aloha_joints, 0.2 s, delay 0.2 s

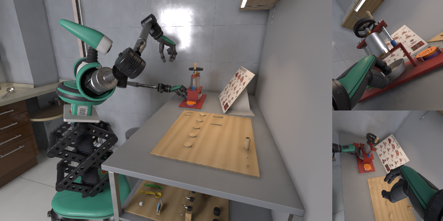R joints 152 64 -93 111 -85 93 -134, 469 -238 351, 6 0 -100, 100 1 6, 27, tips 14 26 124, 24 68 125, 7 68 125, -10 40 66, -22 39 60. L joints 76 25 -71 63 -9 5 76, 763 2 39, 57 -49 -66, -52 41 -75, 0, tips 16 -38 124, 24 -52 125, 7 -54 125, -10 -43 56, -22 -42 51. Torso joints 163. Base. Camera -41 -1211 447, 43 83 -35, 89 -46 0
[1.328, 0.431, -1.242, 1.095, -0.163, 0.085, 1.320, 0.00, 0.016, -0.038, 0.124, 0.024, -0.052, 0.125, 0.007, -0.054, 0.125, -0.010, -0.043, 0.056, -0.022, -0.042, 0.051, 2.648, 1.120, -1.616, 1.936, -1.482, 1.626, -2.330, 0.28, 0.014, 0.026, 0.124, 0.024, 0.068, 0.125, 0.007, 0.068, 0.125, -0.010, 0.040, 0.066, -0.022, 0.039, 0.060, 0.163, 0.000, 0.000, 0.000]

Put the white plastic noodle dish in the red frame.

[1.329, 0.412, -1.236, 1.071, -0.166, 0.090, 1.314, 0.00, 0.019, -0.054, 0.118, 0.022, -0.045, 0.122, 0.006, -0.046, 0.121, -0.011, -0.042, 0.056, -0.022, -0.042, 0.051, 2.648, 1.120, -1.616, 1.935, -1.482, 1.626, -2.331, 0.28, 0.015, 0.027, 0.124, 0.024, 0.068, 0.125, 0.007, 0.068, 0.125, -0.010, 0.040, 0.066, -0.021, 0.039, 0.060, 0.163, 0.000, 0.000, 0.000]
